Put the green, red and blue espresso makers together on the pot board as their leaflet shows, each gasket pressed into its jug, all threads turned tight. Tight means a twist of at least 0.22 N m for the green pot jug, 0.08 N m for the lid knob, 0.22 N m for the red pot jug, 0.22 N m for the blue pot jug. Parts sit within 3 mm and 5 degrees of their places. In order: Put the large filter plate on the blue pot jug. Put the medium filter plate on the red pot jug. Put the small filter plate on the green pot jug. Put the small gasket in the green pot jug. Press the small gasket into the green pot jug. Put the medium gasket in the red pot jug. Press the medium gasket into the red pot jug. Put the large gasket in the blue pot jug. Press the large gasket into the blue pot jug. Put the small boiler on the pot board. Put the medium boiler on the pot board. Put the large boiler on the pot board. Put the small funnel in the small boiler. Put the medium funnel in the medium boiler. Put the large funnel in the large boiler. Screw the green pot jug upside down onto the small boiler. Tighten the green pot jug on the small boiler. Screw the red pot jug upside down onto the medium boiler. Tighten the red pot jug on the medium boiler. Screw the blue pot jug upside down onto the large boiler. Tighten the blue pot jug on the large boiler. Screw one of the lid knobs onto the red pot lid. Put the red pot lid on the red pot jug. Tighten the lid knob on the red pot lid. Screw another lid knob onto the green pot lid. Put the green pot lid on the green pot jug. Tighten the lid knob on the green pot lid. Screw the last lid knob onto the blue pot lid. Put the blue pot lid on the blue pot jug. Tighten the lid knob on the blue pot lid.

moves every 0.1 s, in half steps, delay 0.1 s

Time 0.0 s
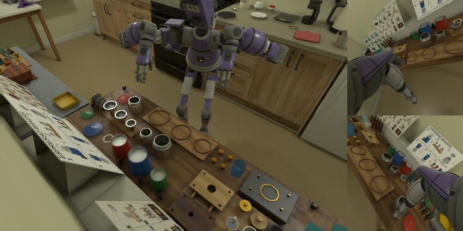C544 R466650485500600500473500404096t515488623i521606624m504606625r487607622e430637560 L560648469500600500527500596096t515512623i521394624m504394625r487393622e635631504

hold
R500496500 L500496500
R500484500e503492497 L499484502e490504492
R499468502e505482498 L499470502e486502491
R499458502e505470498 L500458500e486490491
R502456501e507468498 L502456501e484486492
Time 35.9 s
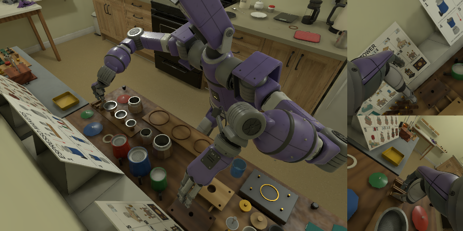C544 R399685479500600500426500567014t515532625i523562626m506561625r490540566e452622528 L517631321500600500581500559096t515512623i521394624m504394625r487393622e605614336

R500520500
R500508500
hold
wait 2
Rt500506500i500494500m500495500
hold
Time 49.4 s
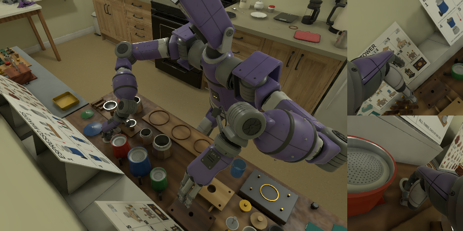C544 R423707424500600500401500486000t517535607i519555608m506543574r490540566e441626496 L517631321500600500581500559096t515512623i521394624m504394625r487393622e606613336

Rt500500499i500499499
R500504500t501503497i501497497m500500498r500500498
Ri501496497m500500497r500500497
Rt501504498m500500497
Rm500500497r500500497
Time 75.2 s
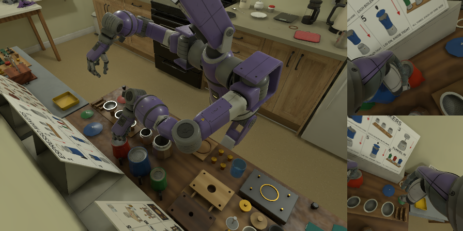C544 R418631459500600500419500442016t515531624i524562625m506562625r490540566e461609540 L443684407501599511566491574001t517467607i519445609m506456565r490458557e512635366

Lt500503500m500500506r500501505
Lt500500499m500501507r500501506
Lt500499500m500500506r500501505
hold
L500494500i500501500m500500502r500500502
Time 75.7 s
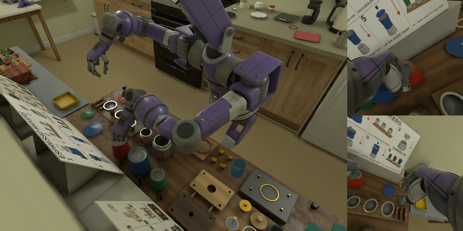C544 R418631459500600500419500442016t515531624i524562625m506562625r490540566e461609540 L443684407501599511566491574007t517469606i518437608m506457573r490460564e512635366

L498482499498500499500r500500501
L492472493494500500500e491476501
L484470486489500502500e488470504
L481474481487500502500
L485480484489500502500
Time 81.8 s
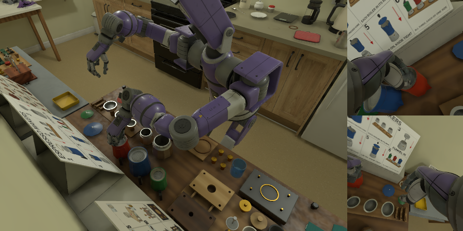C544 R418631459500600500419500442016t515531624i524562625m506562625r490540566e461609540 L438683403500600501566500575008t517461621i523438624m506437623r490460564e510632368

L500478500m501491504
hold
hold
R500500500 L500480500i500499500
L500462500499500502500
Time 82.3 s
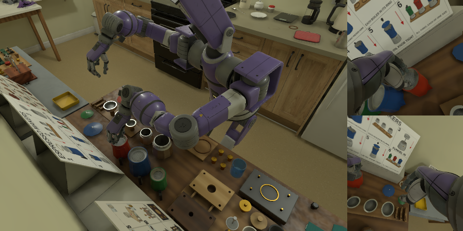C544 R418631459500600500419500442016t515531624i524562625m506562625r490540566e461609540 L439680403500600501566500575025t515473624i524434626m506433625r490460566e510631368

L498464499
L498476499
L500486500
hold
hold
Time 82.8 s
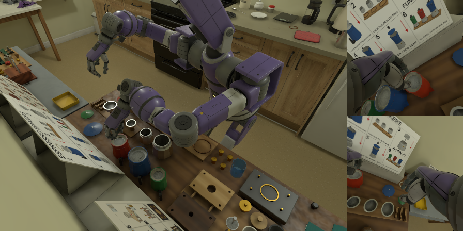C544 R418631459500600500419500442016t515531624i524562625m506562625r490540566e461609540 L438672403499600500566500575026t515474625i524433626m506433625r490460566e509628367

hold
Rt499499500i500502500
Rt499490502i499513503m499493494
Rt500475502i498528502m499482476
Rt500463499i495536499m500481459
Rt500466497i495530496m501490459
Ri494517496
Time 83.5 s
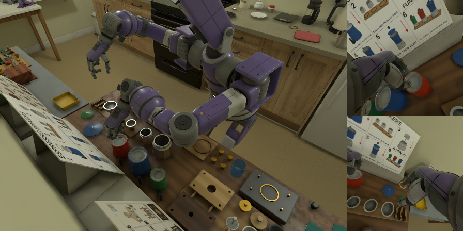C544 R418631459500600500419500442035t515516627i522582628m505548610r490540566e461609540 L439672403499600500566500575026t515474625i524433626m506433625r490460566e509628367

Rt500491498m500501490
Rm500500496
Rm500500498
R483520494500504500500t500510501i499495501 L517492483
R450556484500512500500t500511501i499489501 L547476451500504500500e538488441
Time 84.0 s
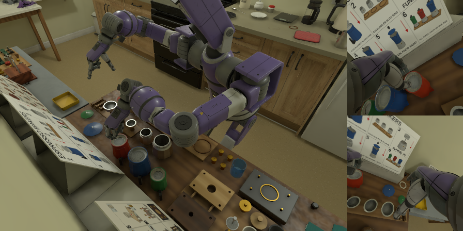C544 R418631459500600500419500442071t515488623i516605624m506543575r490540566e461609540 L439672403499600500566500575026t515474625i524433626m506433625r490460566e509628367

R430580477500518500500t500512501i499489501 L567466426500506500500e561480418
R425586473500520500500t500509498i500488496 L573462420500506500500
R421588476499520502500t500510493i500487488 L575460421501506498500
R423588477499520502500t500513485i501487483 L576462423499506497500
R423588477499520502500t501510485i501489487 L574460422499506497500e591478435
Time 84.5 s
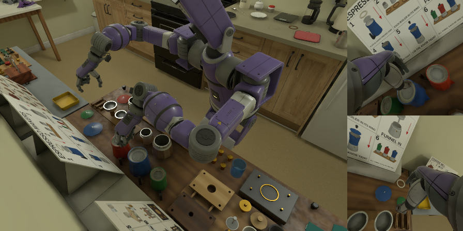C544 R402648454501600500412501453048t515503624i515589623m506543574r490540566e454613532 L453664387498600500570501572026t515474625i524433626m506433625r490460566e526624348

R422590474499520502500t501509489i502490494 L576460419501506498500e597472443
R422588474501520503500t502511495i502490499 L576460419501506498500e605476450
R421588476501520503500i501489500 L577460421501506498500e608478460
R423586477499520502500t501511499i500494499 L574462424501506498500e609480469
R423590477499520502500t500503500i500498499 L574462422e614482477
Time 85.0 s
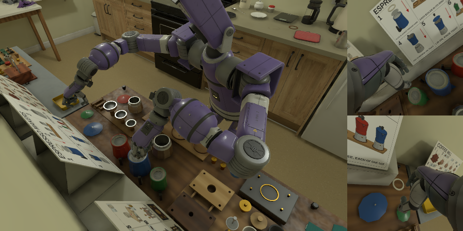C544 R381672447501600500404501471021t517521607i517570608m506543574r490540566e446622515 L474653365499600500574501568026t515474625i524433626m506433625r490460566e554618333

R433580478499516502500t500505498i502492496m500500498r500500498 L575460421500504500500e617480488
R449562482501512504500t500496500i500498500m500501500r500500501 L575460421501506498500e613480498
R468538489501508504500t500501500m500500501r500500501 L576460423499506497500e611484505
R486516497t500504499i500497500m500500501r500500501 L574462424500506500500e601488515
R496504501499502502500t501513495i502489495m500500497r500500497 L574462424500506500500e594488521
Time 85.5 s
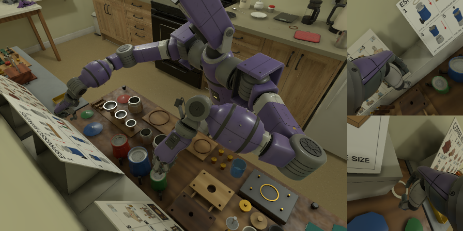C544 R363693442501600500401501485012t517526606i518563607m506544574r490540566e442630496 L497641342500600500578500563026t515474625i524433626m506433625r490460566e585613331

Rt500501500i500501500m500501500r500500499 L574462422501506498500e585488524
Rm500500501r500500501 L565466430500506500500e568490524
Rm500500502r500500502 L551472446
Ri499503501 L530484468
L512494485
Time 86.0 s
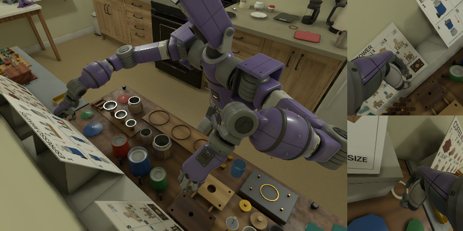C544 R363694442500600500401500486007t517531606i518563607m506544574r490540566e442631495 L514633324499600500581500559026t515474625i524433626m506433625r490460566e606610337

R500500500
hold
hold
hold
R500524500
R500546500
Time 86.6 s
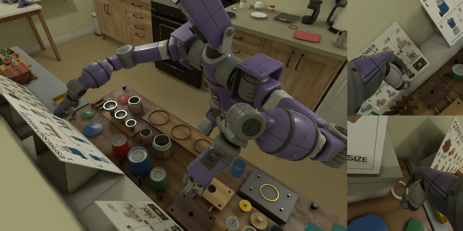C544 R363694442500600500401500486009t517529606i518564607m506544574r490540566e442631495 L517631321499600500581500559026t515474625i524433626m506433625r490460566e607610337

R500552500
R500544500
R500532500
R500522500 L500500500500502500500
R498514499
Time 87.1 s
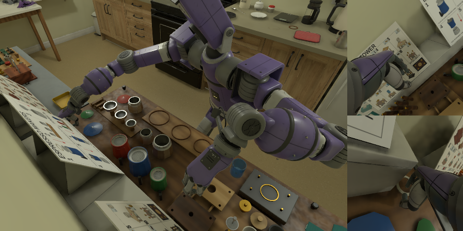C544 R363705442500600500401500486009t517529606i518564607m506544574r490540566e443636492 L517631321500600500581500559026t515474625i524433626m506433625r490460566e607610337

R500510500
hold
R500502500
hold
hold
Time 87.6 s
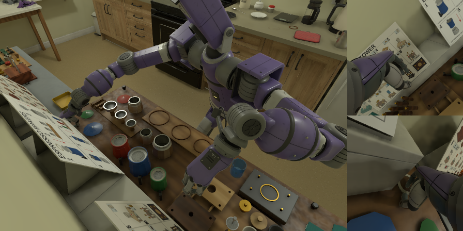C544 R363707442500600500401500486009t517529606i518564607m506544574r490540566e444637491 L517631321500600500581500558026t515474625i524433626m506433625r490460566e607610337

Rt500503500i500498500
Rt500505500i500495500
hold
Ri500495500
Rt500502500i500495500
Ri500495500
Rt501502500i501495500
